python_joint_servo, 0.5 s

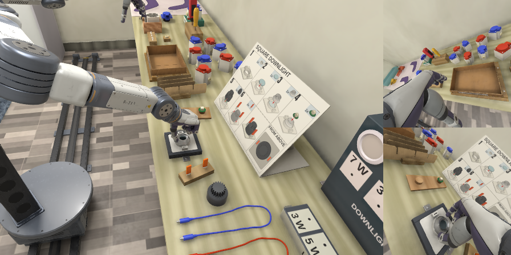R joints 65 102 -99 96 97 -20 -7, 390 -610 850, 0 0 -100, 100 -8 0, 28, tips 15 17 124, 15 76 126, 6 43 74, -10 41 66, -21 39 60. L joints 75 2 -60 81 34 -99 60, 621 -67 1056, 0 0 -100, -100 0 0, 96, tips 15 12 123, 21 -106 124, 4 -106 125, -13 -107 122, -28 -104 102. Torso joints 699. Base. Camera -83 -1058 1468, 56 49 -67, 68 -73 4
right.servo_j([1.143, 1.785, -1.723, 1.673, 1.693, -0.347, -0.114])
right.gripper.move(0.028)
right.move_thumb(0.015, 0.017, 0.124)
right.move_index(0.015, 0.076, 0.126)
right.move_middle(0.006, 0.043, 0.074)
right.move_ring(-0.010, 0.041, 0.066)
right.move_little(-0.021, 0.039, 0.060)
left.servo_j([1.313, 0.031, -1.055, 1.412, 0.591, -1.729, 1.045])
left.gripper.move(0.096)
left.move_thumb(0.015, 0.012, 0.123)
left.move_index(0.021, -0.106, 0.124)
left.move_middle(0.004, -0.106, 0.125)
left.move_ring(-0.013, -0.107, 0.122)
left.move_little(-0.028, -0.104, 0.102)
torso.move(0.699)
base.move(0.000, 0.000, 0.000)

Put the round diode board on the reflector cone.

right.servo_j([1.137, 1.632, -1.554, 1.710, 1.087, -0.596, 0.714])
right.gripper.move(0.022)
right.move_thumb(0.015, 0.020, 0.124)
right.move_index(0.015, 0.072, 0.126)
right.move_middle(0.006, 0.044, 0.074)
